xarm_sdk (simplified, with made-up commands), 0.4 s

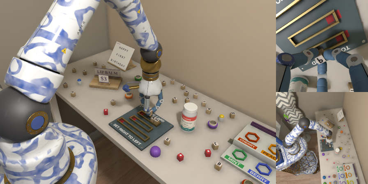R 499 -105 791, 0 0 -100, 99 15 0, 13, tips 0 -16 147, 10 6 145, -14 8 147. Base. Camera -165 -361 1361, 75 34 -56, 42 -91 0
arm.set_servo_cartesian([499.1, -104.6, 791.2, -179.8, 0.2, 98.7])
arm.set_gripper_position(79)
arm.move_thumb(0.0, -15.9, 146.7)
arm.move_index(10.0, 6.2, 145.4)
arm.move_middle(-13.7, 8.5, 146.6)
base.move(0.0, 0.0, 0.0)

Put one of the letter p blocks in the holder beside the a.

arm.set_servo_cartesian([500.5, -104.0, 777.6, -179.8, 0.2, 98.3])
arm.set_gripper_position(0)
arm.move_thumb(0.0, -10.9, 144.7)
arm.move_index(8.6, 5.6, 144.8)
arm.move_middle(-9.3, 2.5, 143.6)
